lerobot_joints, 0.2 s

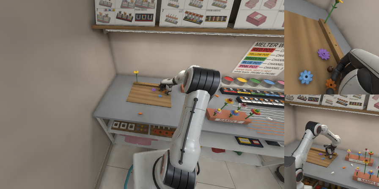R joints 24 34 92 36 46 -98, 703 -162 8, 0 0 -100, 89 46 0, 11, tips 24 42 154, 25 87 156, 9 61 99, -14 57 89, -30 57 79. Torso joints 419. Base. Camera 23 146 689, 70 -8 -71, -12 -99 0
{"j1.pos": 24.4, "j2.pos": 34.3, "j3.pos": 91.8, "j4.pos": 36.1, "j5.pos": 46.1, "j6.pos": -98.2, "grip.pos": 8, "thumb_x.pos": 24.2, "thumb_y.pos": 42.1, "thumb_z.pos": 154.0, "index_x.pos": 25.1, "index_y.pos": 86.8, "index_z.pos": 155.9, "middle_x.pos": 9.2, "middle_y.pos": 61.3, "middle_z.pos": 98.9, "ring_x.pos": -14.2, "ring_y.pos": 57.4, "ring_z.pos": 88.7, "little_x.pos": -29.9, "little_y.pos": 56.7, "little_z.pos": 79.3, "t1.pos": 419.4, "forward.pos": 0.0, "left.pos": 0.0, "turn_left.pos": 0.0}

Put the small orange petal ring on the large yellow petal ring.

{"j1.pos": 24.4, "j2.pos": 34.3, "j3.pos": 91.8, "j4.pos": 36.1, "j5.pos": 46.1, "j6.pos": -98.2, "grip.pos": 0, "thumb_x.pos": 24.5, "thumb_y.pos": 46.9, "thumb_z.pos": 152.4, "index_x.pos": 25.3, "index_y.pos": 82.1, "index_z.pos": 154.4, "middle_x.pos": 9.2, "middle_y.pos": 61.3, "middle_z.pos": 94.9, "ring_x.pos": -14.2, "ring_y.pos": 58.4, "ring_z.pos": 84.7, "little_x.pos": -29.9, "little_y.pos": 57.7, "little_z.pos": 76.3, "t1.pos": 419.4, "forward.pos": 0.2, "left.pos": 0.1, "turn_left.pos": 0.0}
